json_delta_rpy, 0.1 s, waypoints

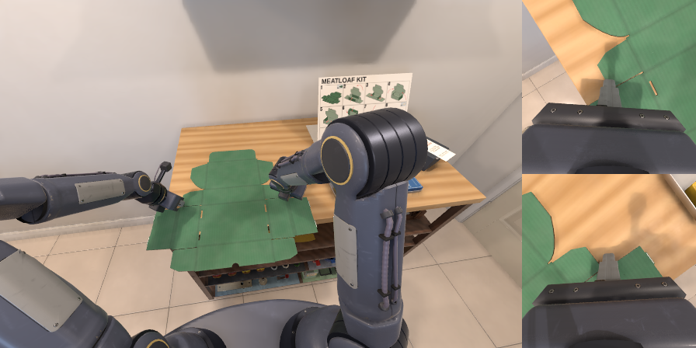R 497 -181 15, 34 -24 -91, -57 -82 0, 0. L 511 214 17, 36 -24 -90, -57 -82 -1, 0. Base. Head -8 47. Camera 51 -10 624, 67 -10 -73, -14 -99 0

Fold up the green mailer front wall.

{"right": {"position": {"x": 5.8, "y": -5.2, "z": 21.2}}, "left": {"position": {"x": 1.3, "y": 5.2, "z": 18.4}, "rotation": {"roll": 0.2, "pitch": 0.9, "yaw": -0.1}}, "base": {"forward": 0.1, "left": 0.6, "turn_left": 0.0}, "head": {"pan": 0.2, "tilt": 0.0}}
